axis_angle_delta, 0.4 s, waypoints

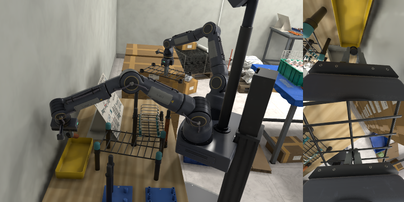R 503 -390 255, 0 0 -100, 2 -100 0, 6. L 589 480 183, 24 -40 -89, 86 52 0, 20. Base. Camera -199 1197 910, 40 -80 -45, -87 -48 8

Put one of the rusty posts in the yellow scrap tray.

right position: 0.0 0.0 0.2; rotation: 0.94 -0.32 0.09 0.1; gripper: 0.0
left position: -0.6 1.2 -6.6; rotation: -0.89 -0.18 0.42 0.9; gripper: 0.0
